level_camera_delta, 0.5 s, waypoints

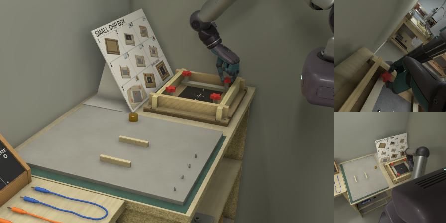R 246 559 1564, 0 100 1, 96 0 -28, 8, tips 12 32 123, 19 65 125, 6 45 62, -10 43 56, -22 42 51. Base. Camera 630, 2 41 91, 100 -4 0

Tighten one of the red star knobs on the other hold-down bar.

R500500501500501500492t511529488i502470487m500500500r500499500l500500500 B500500500
